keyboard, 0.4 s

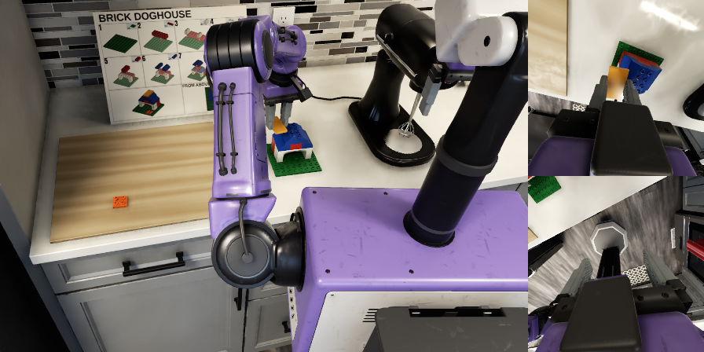R 392 469 701, 0 100 0, 100 0 4, 94. L 76 671 899, -1 100 0, 92 1 39, 31. Base. Camera 795, 5 69 72, 100 -7 0

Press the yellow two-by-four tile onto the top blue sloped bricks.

L> d26 f16 w9 e5 x10
